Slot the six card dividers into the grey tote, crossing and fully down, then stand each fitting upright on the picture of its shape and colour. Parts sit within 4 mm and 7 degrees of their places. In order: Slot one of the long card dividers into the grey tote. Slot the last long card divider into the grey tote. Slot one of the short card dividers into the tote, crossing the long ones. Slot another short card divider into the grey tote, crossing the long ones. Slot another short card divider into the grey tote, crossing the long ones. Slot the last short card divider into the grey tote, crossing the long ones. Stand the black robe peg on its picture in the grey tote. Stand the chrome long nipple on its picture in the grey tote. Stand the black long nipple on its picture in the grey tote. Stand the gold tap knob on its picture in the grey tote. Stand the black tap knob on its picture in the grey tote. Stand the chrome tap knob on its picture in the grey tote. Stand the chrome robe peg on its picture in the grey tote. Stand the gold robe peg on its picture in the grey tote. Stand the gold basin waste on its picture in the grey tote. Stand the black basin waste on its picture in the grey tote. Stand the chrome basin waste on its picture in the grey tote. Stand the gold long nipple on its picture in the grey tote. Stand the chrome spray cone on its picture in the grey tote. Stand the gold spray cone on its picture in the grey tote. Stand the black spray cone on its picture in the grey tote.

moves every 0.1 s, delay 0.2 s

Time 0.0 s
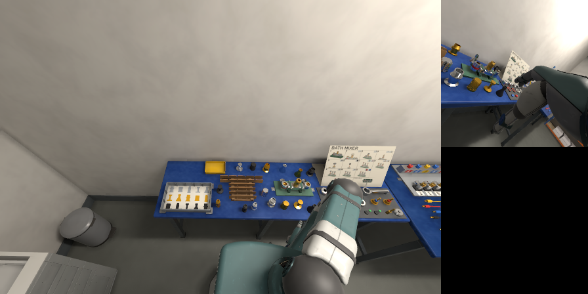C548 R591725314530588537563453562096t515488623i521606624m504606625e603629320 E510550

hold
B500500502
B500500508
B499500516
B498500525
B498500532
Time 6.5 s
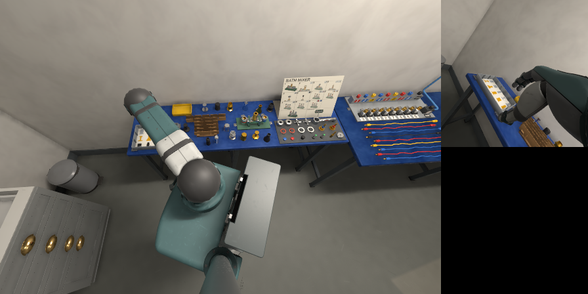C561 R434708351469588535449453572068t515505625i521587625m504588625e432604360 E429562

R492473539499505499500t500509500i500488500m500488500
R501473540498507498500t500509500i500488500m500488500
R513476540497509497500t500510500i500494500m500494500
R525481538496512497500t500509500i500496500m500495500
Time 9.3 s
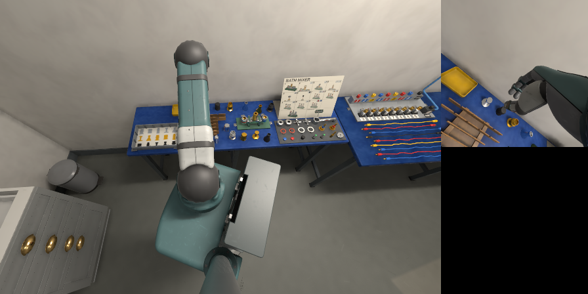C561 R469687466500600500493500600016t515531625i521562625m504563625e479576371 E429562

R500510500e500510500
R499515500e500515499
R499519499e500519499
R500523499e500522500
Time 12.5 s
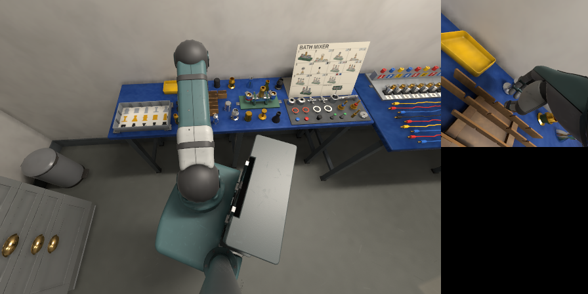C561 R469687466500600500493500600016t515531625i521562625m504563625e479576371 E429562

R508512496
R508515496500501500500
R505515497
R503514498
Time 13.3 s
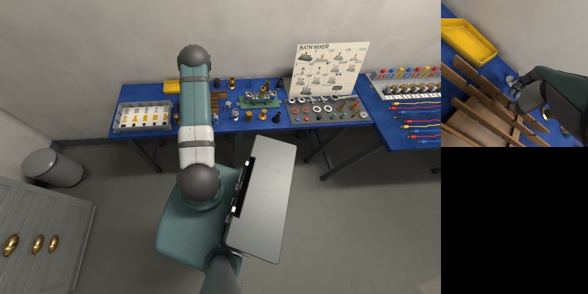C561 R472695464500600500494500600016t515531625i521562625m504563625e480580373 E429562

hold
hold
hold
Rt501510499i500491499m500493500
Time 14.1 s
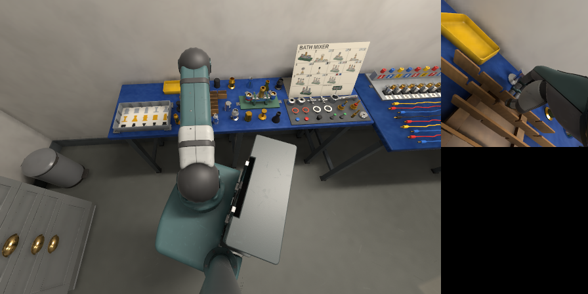C561 R472698464500600500494500600004t516538624i521556625m504558625e480583374 E429562

Rt499505499i500497500
Rt499506499i500496499
Rt499506498i499495498m500499500
Rt499507498i499496498m500498500
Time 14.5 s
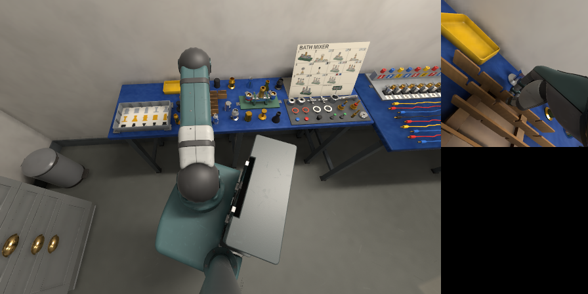C561 R472698464500600500494500600001t516540624i521555626m504556625e480583374 E429562

Rt499507497i499498498m500497500
hold
hold
R500492500t499499500i501497500m500499499
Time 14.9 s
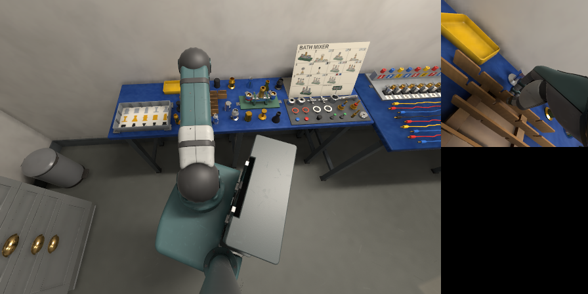C561 R472698464500600500494500600000t515542624i521556626m504556626e480583374 E429562

R500482500i501495500m500499497
R501473499t499499500i501493499m500498496
R502468496500500500500t499501499i500493498
R508467488500501500500t500504499
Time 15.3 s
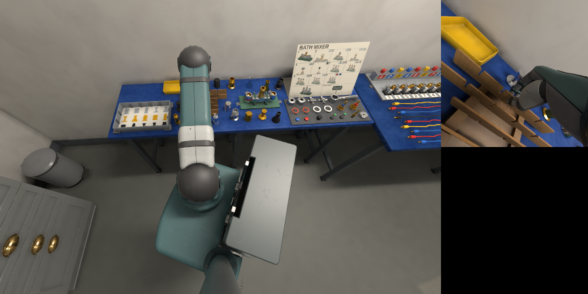C561 R472696464500600500494500600000t515541624i521556626m504556626e481580373 E429562

R515469477500502500500t501507498i499499498m501499501
R521477468500503500500
R524485462500504500500
R527492459499505500500
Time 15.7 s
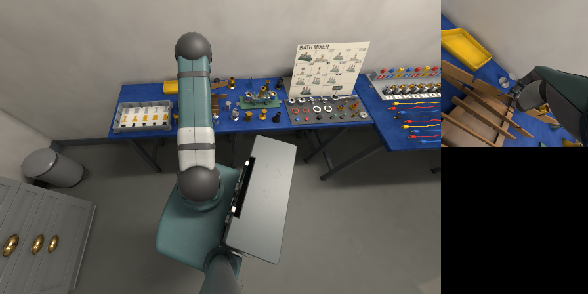C561 R475681459501600501496499600000t514539624i522552625m504556624e482567367 E429562

R528496458499505500500
R527499460499505500500
R524500464499505500500
R519500473499504500500
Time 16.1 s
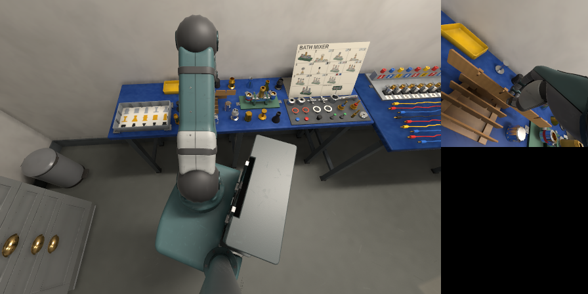C561 R486677442501600501503499600000t514540624i521554625m505556625e487555359 E429562

R513501482
R507501491500501500500
hold
hold
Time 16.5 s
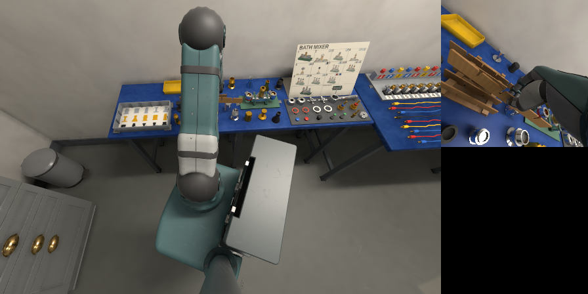C561 R494677430501600500508500600000t514540624i521554625m505556625e490550354 E429562

hold
R501499500 B502500501
B508500503
B517500506
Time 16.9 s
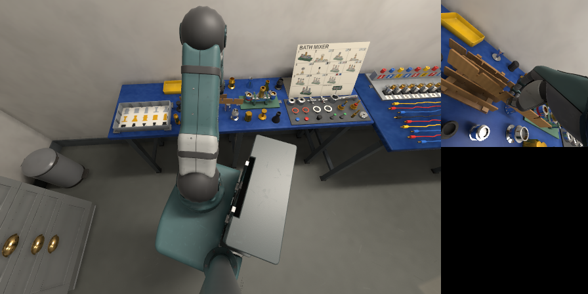C561 R494677429501600500509499600000t514540624i521554625m505556625e491549354 E429562

B527500510
R499501501 B536500513
R499501501500500500500 B543501515
R500500500 B550501517
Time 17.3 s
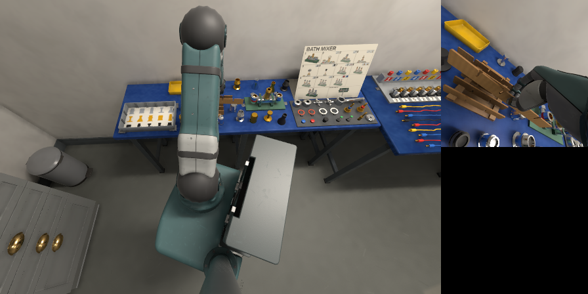C561 R494677429501600500509500600000t514540624i521554625m505556625e490549354 E429562

B556501518
B562501520
R499500500 B566501523
B569502523
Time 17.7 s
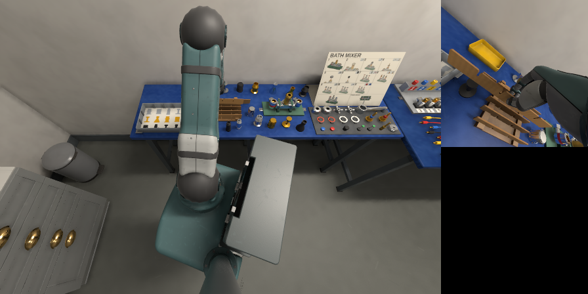C561 R494677429501600500509500600000t514540624i521554625m505556625e494549353 E429562

B570502524
B571502523
B571501522
B569501522
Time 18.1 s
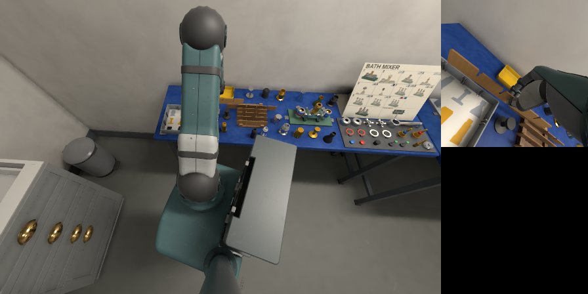C561 R494677429501600500509500600000t514540624i521554625m505556625e491549354 E429562

B566501523
B561502522
B556501519
B550501515
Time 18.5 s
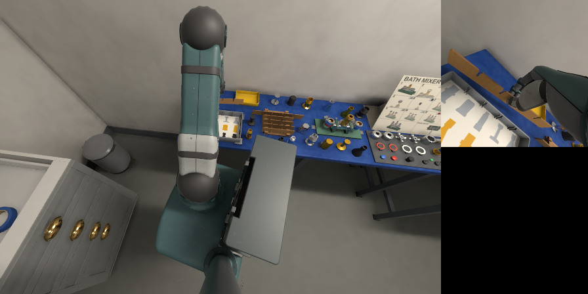C561 R494677429501600500509500600000t514540624i521554625m505556625e495549353 E429562

R501500500 B543501513
B535501512
B526500508
B517500505
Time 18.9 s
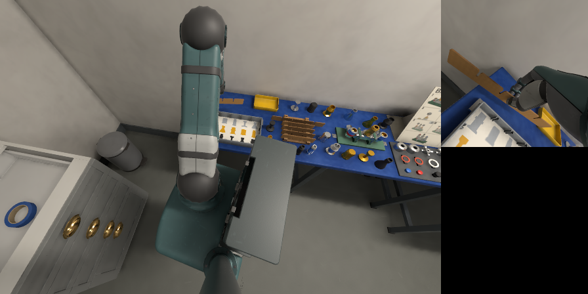C561 R495677429501600500509500600000t514540624i521554625m505556625e493549353 E429562

B507500503
hold
hold
hold
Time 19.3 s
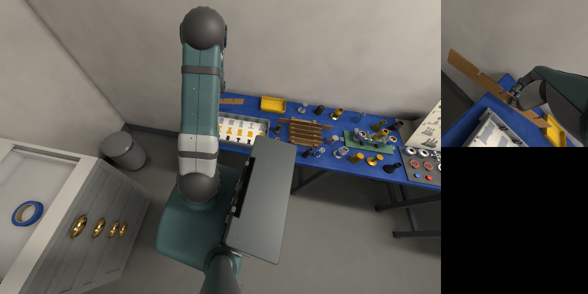C561 R495677429501600500509500600000t514540624i521554625m505556625e491549354 E429562

hold
R500500500 B499500498
B493500493
B489500489
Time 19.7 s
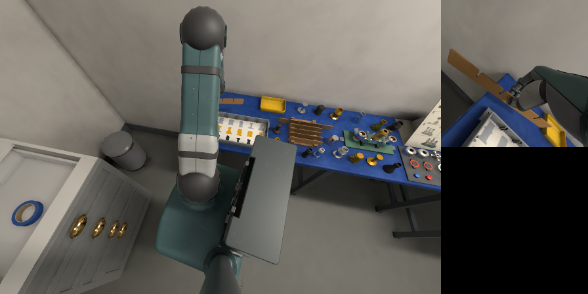C561 R494677429501600500509500600000t514540624i521554625m505556625e491549354 E429562

B491500492
hold
hold
hold
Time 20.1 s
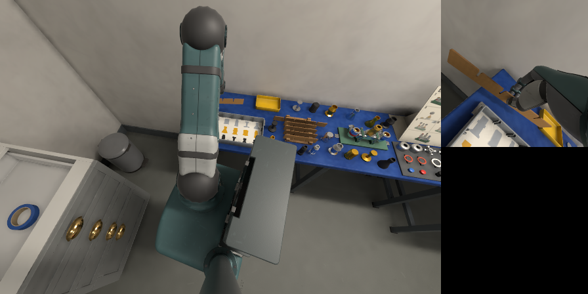C561 R494677430500600500509499600000t514540624i521554625m505556625e490549354 E429562

hold
hold
hold
hold
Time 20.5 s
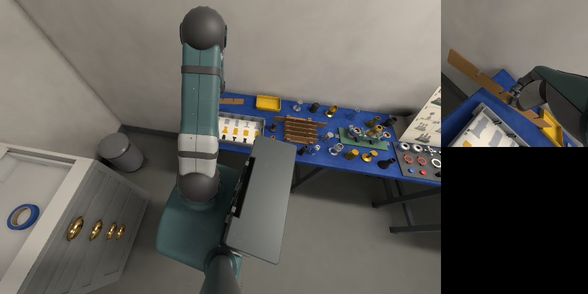C561 R494677429501600500509500600000t514540624i521554625m505556625e490549354 E429562

hold
R508500493500501500500
R517500485500503499500
R526500477501505499500
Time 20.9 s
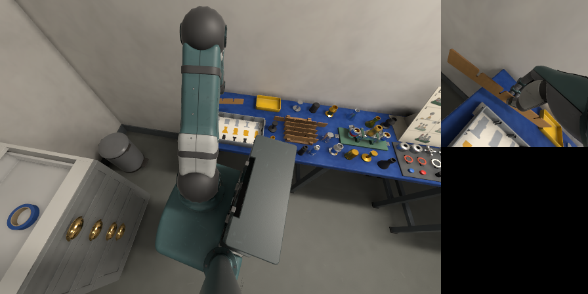C561 R495677429501600500509500600000t514540624i521554625m505556625e491549354 E429562

R532500471501506498500
R534502469500506498500
R534503471500506498500
R532506473500507498500
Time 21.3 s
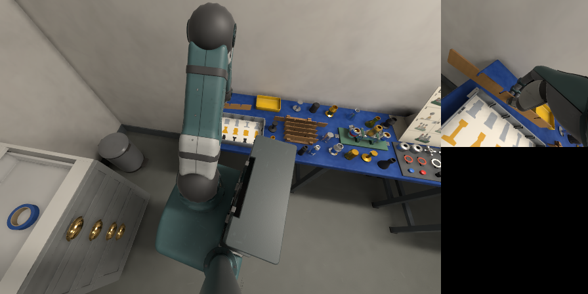C561 R506677419503600501516498599000t514540624i521554625m505556625e495547351 E429562

R530509475500506498500
R525514478500505498500
R520517483500505499500
R513518490
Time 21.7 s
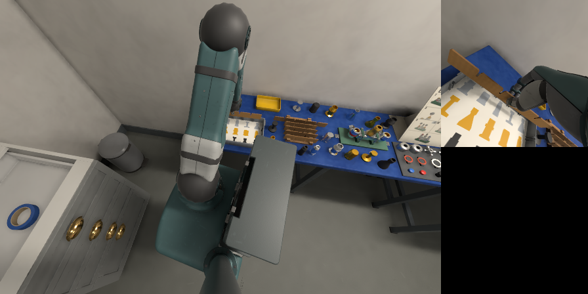C561 R518680408505600502525497597000t514540624i521554625m505556625e502546348 E429562

R506515496
R502509499
R501503499
hold
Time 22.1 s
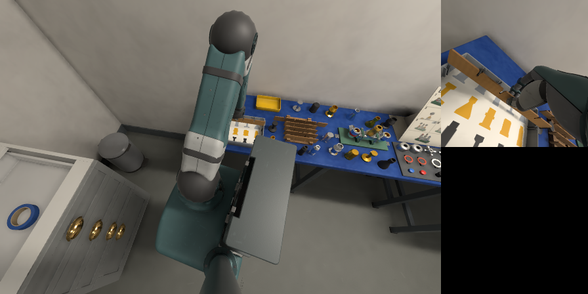C561 R522687404506600501528497596000t514540624i521554625m505556625e506550351 E429562

hold
R500502500
R500504500
R500505500
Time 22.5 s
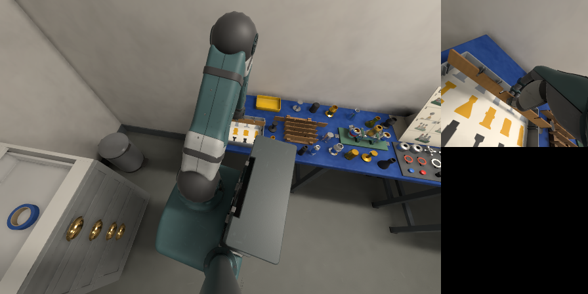C561 R523687404506600501528497596000t514540624i521554625m505556625e507551352 E429562

R500505499
R499506499
R500506500
R500506501
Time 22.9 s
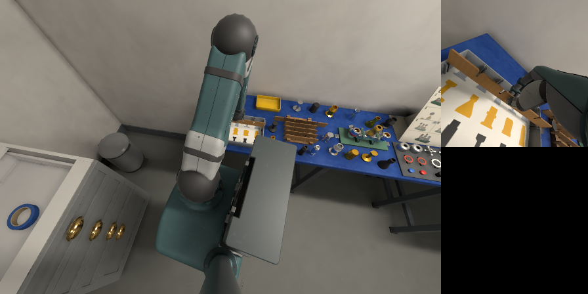C561 R523690404506600501528497596000t514540624i521554625m505556625e507552353 E429562

R500506500
R500504500
hold
R500500500
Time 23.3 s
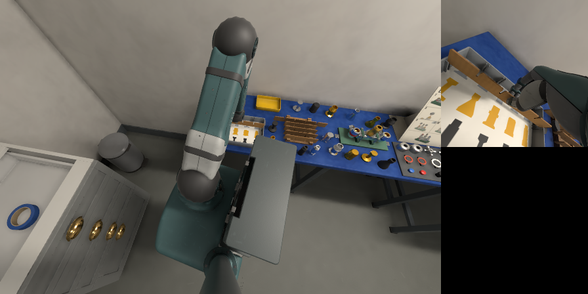C561 R523692404506600501528497596000t514540624i521554625m505556625e508554355 E429562

hold
R500501500
R500505500
R500510500
R500513499
R500513499
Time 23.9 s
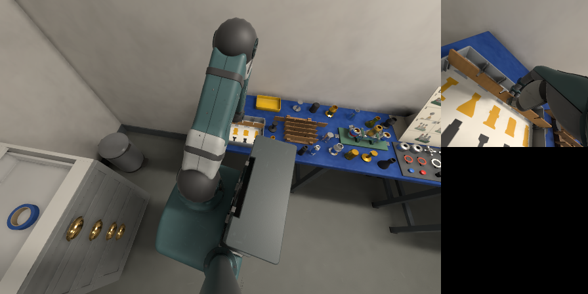C561 R523693404506600501528497596000t514540624i521554625m505556625e508556355 E429562

R500512500
R500510500
R500506500
hold
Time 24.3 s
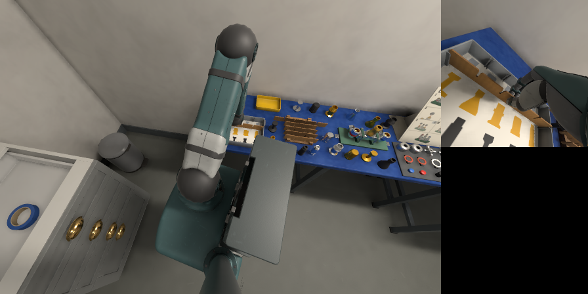C561 R523699404506600501528497596000t514540624i521554625m505556625e509560359 E429562

hold
Rt501492501i500508500m500508500
Rt501485501i499509500m501510499
Rt502483500i499509500m501510499
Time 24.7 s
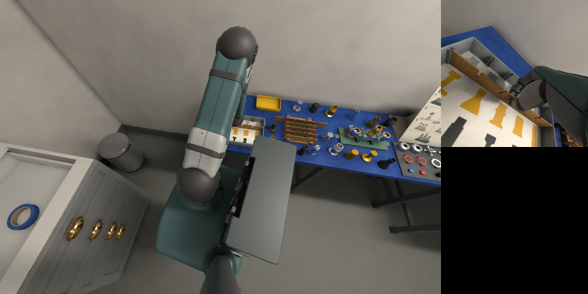C561 R523700404506600501528497596000t514540624i521554625m505556625e510561359 E429562

R500500500t500495500i500508500m500506500
Rt499504500i500503500m499501501
Rt499507500i501501501m499498501
Rt500506500i500499501
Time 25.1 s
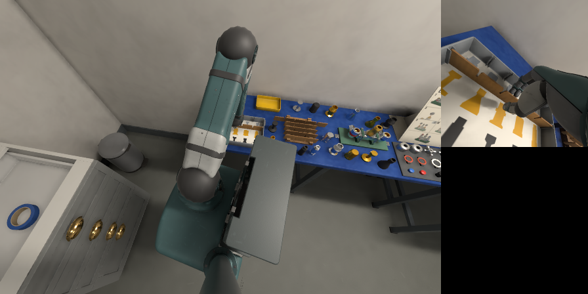C561 R523700404506600501528497596025t516526624i521564625m506567624e510562359 E429562

hold
Ri500499500
hold
hold
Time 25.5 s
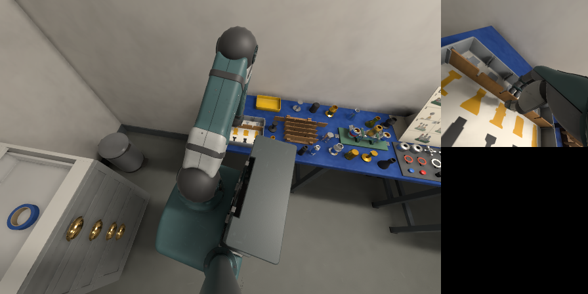C561 R523700404506600501528497596016t515534624i521565626m505565625e510562359 E429562

R502487501
R505473503500500499500
R513466508499499498500
R522466514498498496500
R532472521498497495500
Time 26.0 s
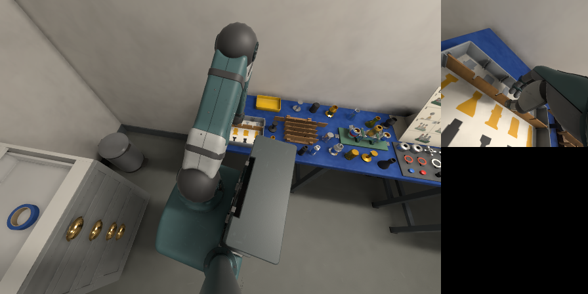C561 R523697404506600501528497596016t515534625i521565625m505565625e509557356 E429562

R538481524498497494500
R540489525497496493500
R537495523497496494500
R529498518498497495500
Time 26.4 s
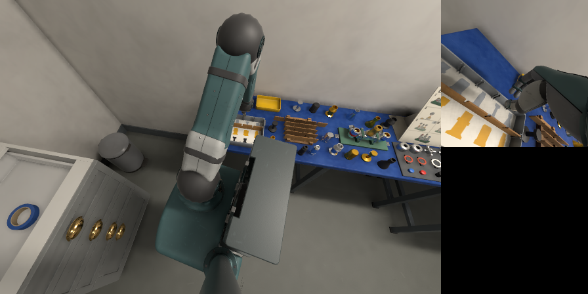C561 R536683412513599499525498597016t515534625i521565625m505565625e511551350 E429562

R520499512499498496500
R511500506
hold
hold
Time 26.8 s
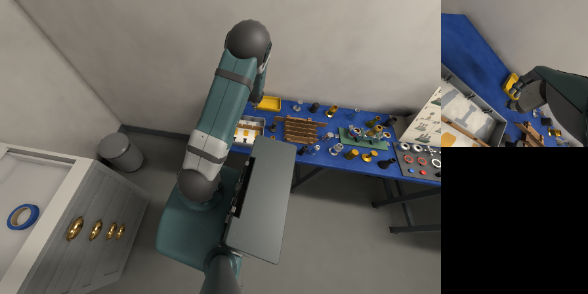C561 R549682420521598496520500598016t515534625i521565625m505565625e515555351 E429562

hold
B497500500
B488500500
B476500500
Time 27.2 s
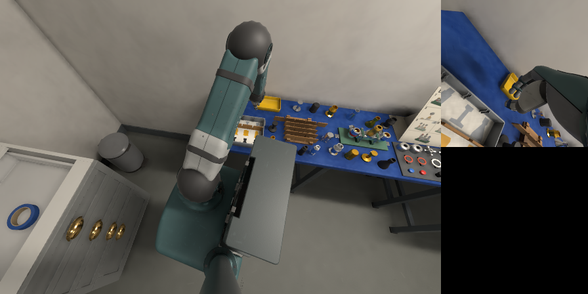C561 R550682420521598496520500598016t515534625i521565625m505565625e515555352 E429562

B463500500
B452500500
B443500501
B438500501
